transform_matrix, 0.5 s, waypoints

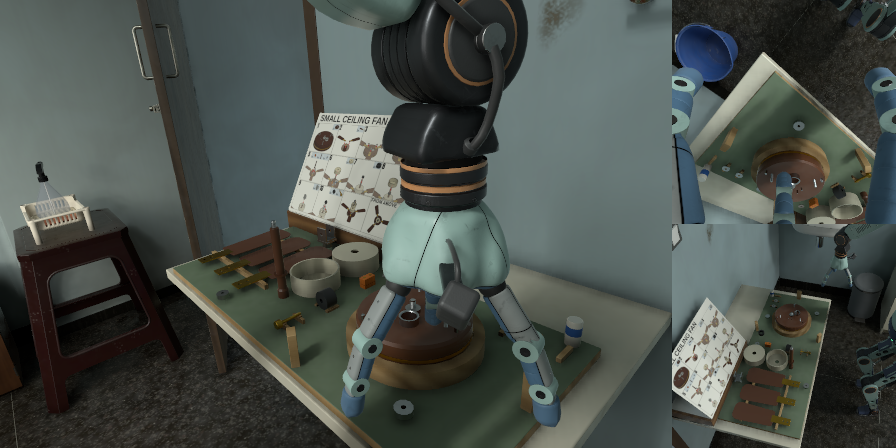R 352 -191 955, 0 0 -100, 0 100 0, 142, tips 0 -82 147, 71 41 147, -71 41 147. Base. Camera 82 -314 1198, 72 60 -35, 61 -78 -8
matrix: -1.000 0.000 0.001 0.352 0.000 1.000 0.002 -0.191 -0.001 0.002 -1.000 0.955; gripper: 0.142; thumb: 0.000 -0.082 0.147; index: 0.071 0.041 0.147; middle: -0.071 0.041 0.147
base: 0.000 0.000 0.000

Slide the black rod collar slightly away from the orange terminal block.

matrix: -1.000 0.000 0.000 0.353 0.000 1.000 0.000 -0.190 0.000 0.000 -1.000 0.955
base: 0.039 0.047 0.000
